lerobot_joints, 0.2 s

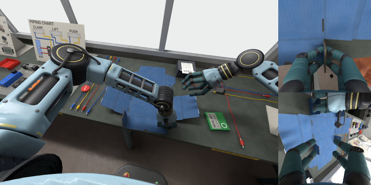R joints 72 54 -71 91 116 -73 -63, 507 -145 179, -4 67 -74, -4 74 68, 43, tips 19 -29 131, 19 30 131, -19 29 131, -19 -30 131. L joints 92 10 -113 101 -94 53 5, 373 -82 42, 1 -25 -97, 5 -97 25, 0, tips 19 6 130, 19 -7 130, -19 -7 130, -19 6 130. Torso joints 665. Base. Head 11 52. Camera 128 13 578, 61 12 -79, 20 -98 0
{"right_j1.pos": 71.8, "right_j2.pos": 53.9, "right_j3.pos": -70.6, "right_j4.pos": 90.7, "right_j5.pos": 116.4, "right_j6.pos": -73.1, "right_j7.pos": -62.8, "right_grip.pos": 38, "right_thumb_x.pos": 18.7, "right_thumb_y.pos": -29.4, "right_thumb_z.pos": 130.8, "right_index_x.pos": 18.6, "right_index_y.pos": 29.8, "right_index_z.pos": 131.3, "right_middle_x.pos": -18.6, "right_middle_y.pos": 29.2, "right_middle_z.pos": 130.9, "right_ring_x.pos": -18.6, "right_ring_y.pos": -29.9, "right_ring_z.pos": 131.2, "left_j1.pos": 92.3, "left_j2.pos": 9.7, "left_j3.pos": -112.8, "left_j4.pos": 100.9, "left_j5.pos": -93.6, "left_j6.pos": 52.8, "left_j7.pos": 5.0, "left_grip.pos": 0, "left_thumb_x.pos": 18.6, "left_thumb_y.pos": 5.5, "left_thumb_z.pos": 130.1, "left_index_x.pos": 18.6, "left_index_y.pos": -7.0, "left_index_z.pos": 130.1, "left_middle_x.pos": -18.6, "left_middle_y.pos": -7.1, "left_middle_z.pos": 130.1, "left_ring_x.pos": -18.6, "left_ring_y.pos": 5.6, "left_ring_z.pos": 130.3, "t1.pos": 664.9, "forward.pos": 0.0, "left.pos": 0.0, "turn_left.pos": 0.0, "pan.pos": 11.3, "tilt.pos": 51.6}

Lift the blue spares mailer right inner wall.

{"right_j1.pos": 75.0, "right_j2.pos": 49.9, "right_j3.pos": -72.9, "right_j4.pos": 88.9, "right_j5.pos": 111.1, "right_j6.pos": -75.0, "right_j7.pos": -58.8, "right_grip.pos": 30, "right_thumb_x.pos": 18.7, "right_thumb_y.pos": -24.4, "right_thumb_z.pos": 130.8, "right_index_x.pos": 18.6, "right_index_y.pos": 24.7, "right_index_z.pos": 131.3, "right_middle_x.pos": -18.6, "right_middle_y.pos": 24.2, "right_middle_z.pos": 130.9, "right_ring_x.pos": -18.6, "right_ring_y.pos": -24.8, "right_ring_z.pos": 131.2, "left_j1.pos": 92.2, "left_j2.pos": 9.8, "left_j3.pos": -112.8, "left_j4.pos": 100.8, "left_j5.pos": -93.5, "left_j6.pos": 52.8, "left_j7.pos": 4.8, "left_grip.pos": 0, "left_thumb_x.pos": 18.6, "left_thumb_y.pos": -2.0, "left_thumb_z.pos": 126.1, "left_index_x.pos": 18.6, "left_index_y.pos": 5.0, "left_index_z.pos": 124.1, "left_middle_x.pos": -18.6, "left_middle_y.pos": 3.4, "left_middle_z.pos": 124.6, "left_ring_x.pos": -18.6, "left_ring_y.pos": -5.4, "left_ring_z.pos": 124.3, "t1.pos": 664.9, "forward.pos": 0.0, "left.pos": 0.1, "turn_left.pos": 0.0, "pan.pos": 11.3, "tilt.pos": 51.6}
